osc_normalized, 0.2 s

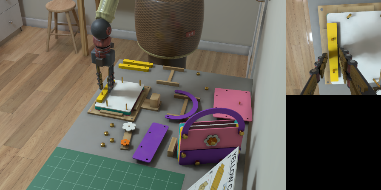R 343 -600 68, -1 2 -100, 77 64 1, 32. Base. Camera 1582 -1210 973, -69 45 -57, 55 84 0

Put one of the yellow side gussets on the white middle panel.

[-0.057, 0.097, 0.127, -0.004, 0.001, -0.142, 0.52, 0.000, 0.000, 0.000]
